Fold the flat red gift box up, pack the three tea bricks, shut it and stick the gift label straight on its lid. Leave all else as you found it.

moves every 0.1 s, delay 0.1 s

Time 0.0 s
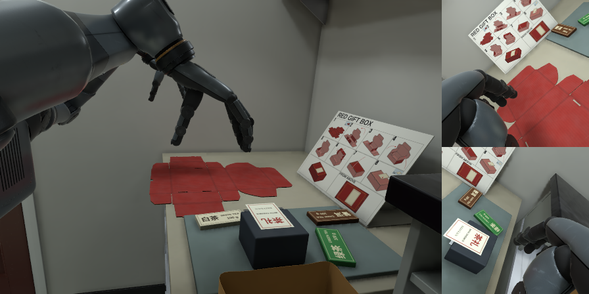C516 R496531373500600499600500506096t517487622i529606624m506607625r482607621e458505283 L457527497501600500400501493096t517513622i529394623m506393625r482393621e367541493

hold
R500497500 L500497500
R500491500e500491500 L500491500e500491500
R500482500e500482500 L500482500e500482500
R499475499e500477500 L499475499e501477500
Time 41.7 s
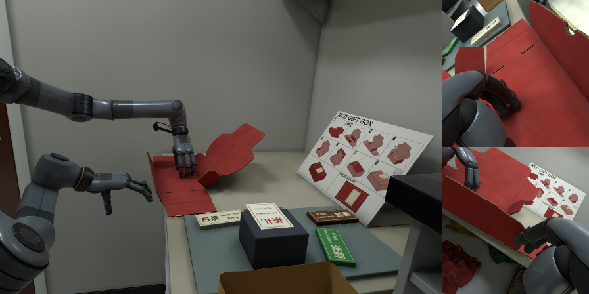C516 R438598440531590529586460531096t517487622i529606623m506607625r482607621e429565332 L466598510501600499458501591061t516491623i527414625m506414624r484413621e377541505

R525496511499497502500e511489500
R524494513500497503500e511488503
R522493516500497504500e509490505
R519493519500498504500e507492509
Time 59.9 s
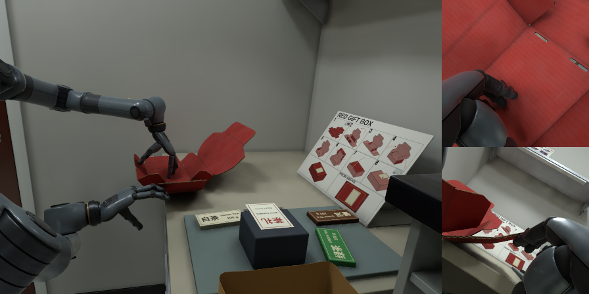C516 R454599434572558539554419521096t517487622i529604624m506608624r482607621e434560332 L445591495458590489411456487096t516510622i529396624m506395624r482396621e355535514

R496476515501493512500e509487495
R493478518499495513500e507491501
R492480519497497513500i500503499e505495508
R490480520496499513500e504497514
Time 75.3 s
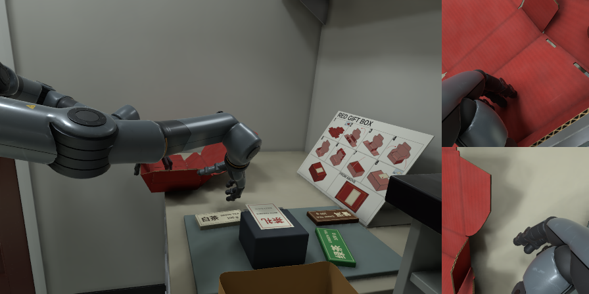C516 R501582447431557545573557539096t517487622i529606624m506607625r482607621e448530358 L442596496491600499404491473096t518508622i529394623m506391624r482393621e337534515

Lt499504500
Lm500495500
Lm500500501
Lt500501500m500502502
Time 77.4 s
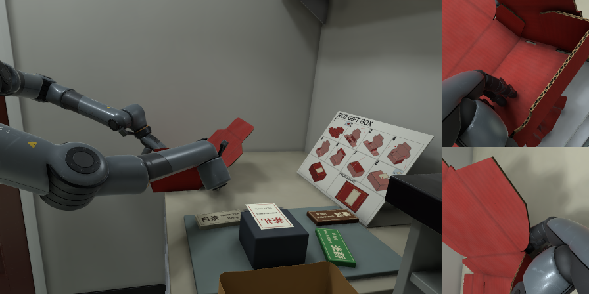C516 R491583476444506583568561542096t517487622i529606623m506607625r482607621e440546363 L444596502491600503401491512096t518513621i529394623m506393624r482393621e337527516

R486495499504500491500 L493512511499521506500t499499500
R485495500503500491500 L492512511499521506500t499498501m500514503
R486495500503500491500t501501501 L492512511500520506500t499497501m500512502
R487497500503502492500e502502483 L493512507500513506500m500511502
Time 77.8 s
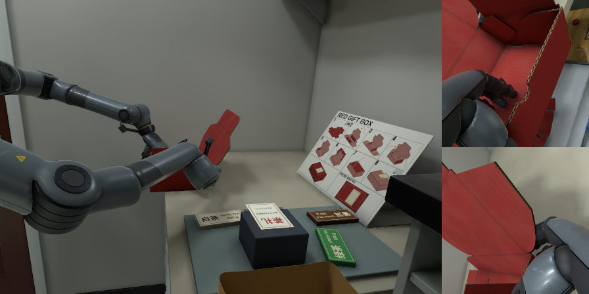C516 R484580476445510583576547544096t517487622i529606623m506607625r482607621e440552351 L443596507493600507411491545096t517512622i529394623m506396625r482393621e340525517

R488500500502503493500i500501500 Lm500510502
R489500499501504493500 Lt500499500m500509502
R488500500501504494500 Lm500508502
R490501504500506496500 Lm500507502
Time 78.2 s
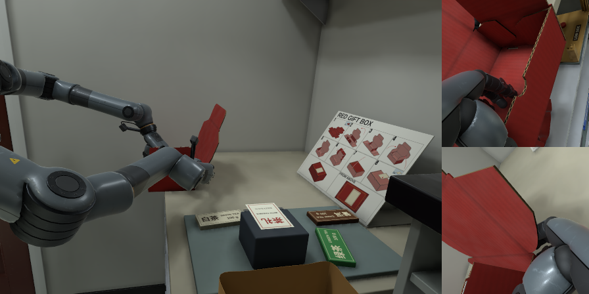C516 R479580475451514586583538541096t518488622i529606624m506607625r482607621e440552345 L443596507493600507413490548096t517509622i529394623m506396625r482393621e340525517

R493503509500509499500t499500500
R495504511500512499500 Lm500506502
R496508510500514497500 Lt501499499m500505502
R497512509498515494500e453538520 Lm500504502
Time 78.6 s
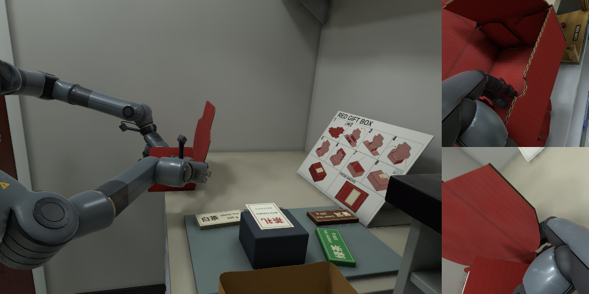C516 R477580478462515591588536530096t517487622i529605624m506607625r482607621e433561346 L443596507493599507413490548096t517509622i529394623m506397625r482393621e340525517

R497515508494512493500e462526520 Lt501499500m500503502
R497516507491508494500 Lt500503501
R499512505493505496500 Lm500503502
Rt497501499i500502499 Lt500503500m500502502
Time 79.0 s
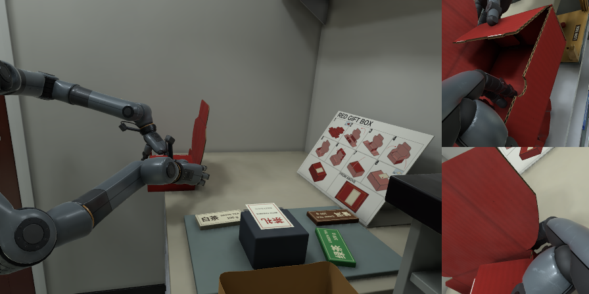C516 R476585480477525594594530515096t519487622i529605624m506607625r482607621e419572354 L443596507493600507413490548096t517510622i529394623m506396625r482393621e340525517

Lt500502499m500502502
Lt499502499m500502502
Rt497502501 Lm500501501
Rt496504501 Lt500501500
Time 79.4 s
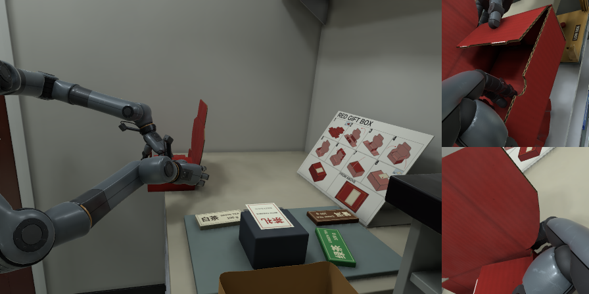C516 R476585480478526594595529514096t519487621i529604624m506607625r482607621e418573355 L443596507493600507413490548096t517513622i529394623m506395625r482393621e340525517

Rt496506501i500504498 Lm500500501
Rt497506501
Rt497506501i501505498
Rt497504501 Lt500499500m500500501
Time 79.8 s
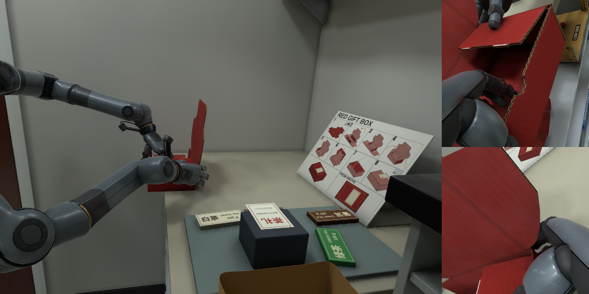C516 R475585480478526594595529514096t517490622i529604624m506607625r482607621e417573355 L442596507492599507413490548096t517514622i529394623m506394625r482393621e340525517

Rt497503500
Lm500499501
hold
hold
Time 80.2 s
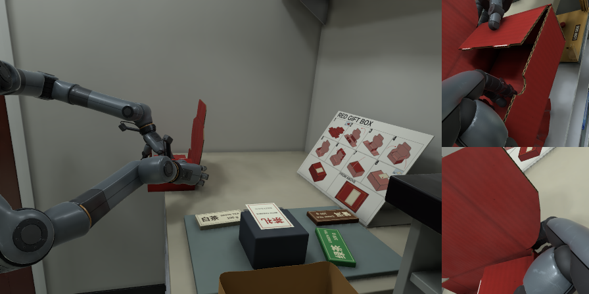C516 R475585480478526594595529514096t517490622i529607623m506607625r482607621e417573355 L442596507492599507413490548096t517513622i529394623m506394625r482393621e340525517

Rt498502501
hold
Lm500498501
Rt499502500i500502499
hold
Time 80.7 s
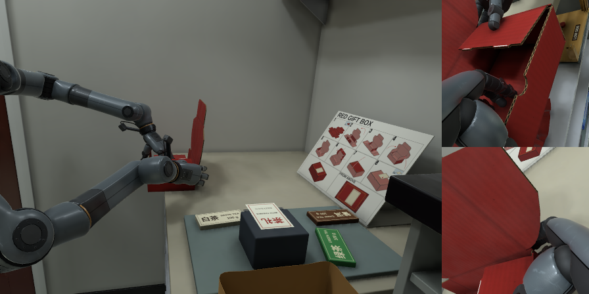C516 R475585480478526594595529514096t517490622i529607623m506607625r482607621e417573355 L442596507492599507413490548096t517513622i529394623m506394625r482393621e340525517

hold
Ri500502499
Lm500497501
hold
hold
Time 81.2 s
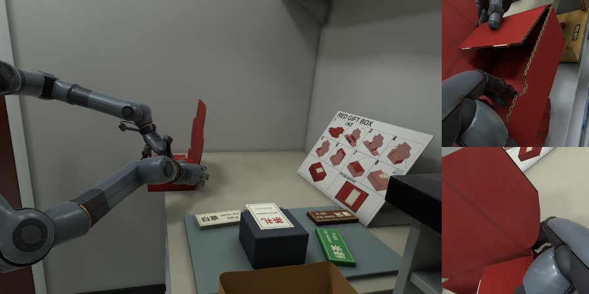C516 R475585480478526594595529514096t517490622i529605624m506607625r482607621e417573355 L442596508492599507413490548096t517513622i529394623m506394625r482393621e340525517

Ri500504498
Lm500497501
hold
Ri501505497 Lm500496501
hold
Ri501506497
hold
Ri501505497
Ri501505497
hold
Lm500496500
hold
Lm500495500
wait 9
Lm500495500
hold
hold
Rt499502500
hold
L497505500
